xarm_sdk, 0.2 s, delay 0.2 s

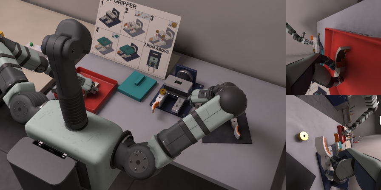R 527 -215 89, 40 12 -91, -25 97 2, 19, tips 13 21 105, 20 52 106, 5 53 105, -9 36 46. L 445 263 20, 58 0 -82, 0 100 0, 28, tips 13 -17 105, 19 -57 105, 6 -57 105, -9 -36 47. Base. Camera -416 -481 1173, 60 33 -73, 48 -88 -1
right.set_servo_cartesian([527.5, -214.6, 89.5, 178.6, 24.8, -166.1])
right.set_gripper_position(200)
right.move_thumb(12.6, 21.0, 104.6)
right.move_index(19.8, 52.3, 106.0)
right.move_middle(5.1, 52.8, 105.3)
right.move_ring(-8.6, 36.1, 46.5)
left.set_servo_cartesian([444.8, 262.6, 20.2, 179.8, 35.4, 180.0])
left.set_gripper_position(290)
left.move_thumb(12.8, -16.8, 104.5)
left.move_index(19.1, -56.5, 104.6)
left.move_middle(5.7, -57.3, 105.0)
left.move_ring(-8.7, -36.0, 47.1)
base.move(0.0, 0.0, 0.0)

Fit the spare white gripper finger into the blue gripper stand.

right.set_servo_cartesian([512.9, -134.7, 99.3, 177.8, 24.9, -181.4])
right.set_gripper_position(42)
right.move_thumb(13.7, 36.4, 100.5)
right.move_index(18.5, 43.4, 103.1)
right.move_middle(4.8, 45.5, 102.4)
right.move_ring(-8.5, 35.9, 46.8)
left.set_servo_cartesian([448.8, 248.3, 52.4, 179.9, 35.3, 179.5])
left.set_gripper_position(496)
left.move_thumb(12.7, -9.0, 104.1)
left.move_index(20.0, -69.0, 104.9)
left.move_middle(5.7, -68.8, 105.0)
left.move_ring(-8.6, -34.0, 54.3)
base.move(0.1, 0.0, 0.0)
